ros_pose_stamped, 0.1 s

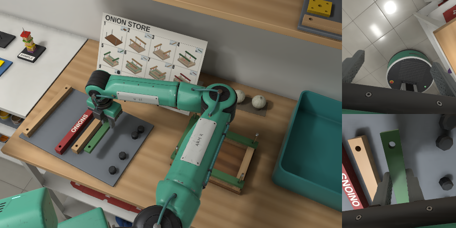R 573 -261 76, -1 0 -100, -78 -62 0, 23. L 646 252 211, 0 0 -100, 0 -100 0, 110. Base. Camera -114 -180 1060, 52 -25 -81, -40 -91 2
right_pose: {position: {x: 0.5725, y: -0.2607, z: 0.0760}, orientation: {x: 0.901, y: -0.435, z: -0.003, w: 0.001}}
right_gripper: {position: 0.0229}
left_pose: {position: {x: 0.6460, y: 0.2520, z: 0.2111}, orientation: {x: -1.000, y: 0.000, z: 0.001, w: 0.000}}
left_gripper: {position: 0.1100}
base: {forward: 0.0000, left: 0.0000, turn_left: 0.000}

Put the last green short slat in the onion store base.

right_pose: {position: {x: 0.5496, y: -0.2947, z: 0.1082}, orientation: {x: 0.901, y: -0.435, z: -0.003, w: 0.001}}
right_gripper: {position: 0.0000}
left_pose: {position: {x: 0.6458, y: 0.2518, z: 0.2111}, orientation: {x: -1.000, y: 0.000, z: 0.000, w: 0.000}}
base: {forward: 0.0000, left: -0.0002, turn_left: 0.000}
